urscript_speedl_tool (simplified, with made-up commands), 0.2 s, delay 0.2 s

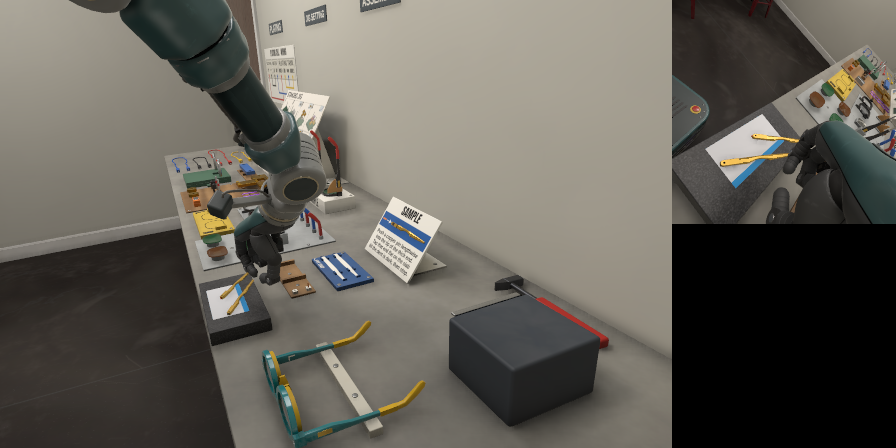R -143 328 647, -1 100 1, -65 -1 76, 7, tips 18 31 106, 18 63 108, 7 43 74, -10 40 66, -22 39 59. Base. Camera 382, -3 35 94, 100 7 0

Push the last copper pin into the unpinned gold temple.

speedl(in_tool([-0.085, 0.008, 0.008, 0.10, -0.34, 1.00]), a=5)
rq_move(238)
set_thumb([0.000, 0.000, 0.000])
set_index([0.000, 0.000, 0.000])
set_middle([0.000, 0.000, 0.000])
set_ring([0.000, 0.000, 0.000])
set_little([0.000, 0.000, 0.000])
set_base([0.000, 0.000, 0.00])
